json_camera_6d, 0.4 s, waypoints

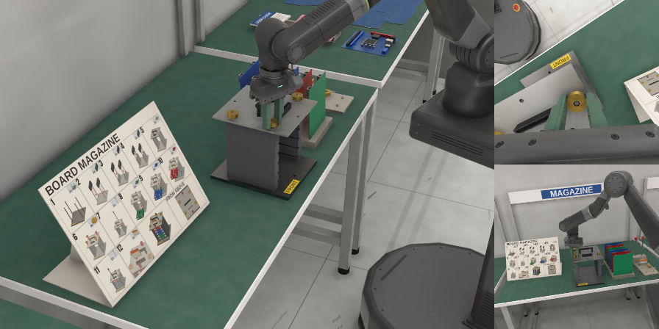R 62 -108 1769, -1 83 56, -77 35 -54, 27. Base. Camera 1906, 0 -83 -55
{"arm": {"position": [0.062, -0.108, 1.769], "rotation": [0.642, 0.431, -0.634, -0.767, 0.353, -0.536], "gripper": 0.027}, "base": [0.000, 0.000, 0.000]}

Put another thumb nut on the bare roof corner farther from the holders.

{"arm": {"position": [0.062, -0.106, 1.771], "rotation": [0.056, 0.556, -0.829, -0.998, 0.027, -0.049], "gripper": 0.022}, "base": [0.000, 0.000, 0.000]}
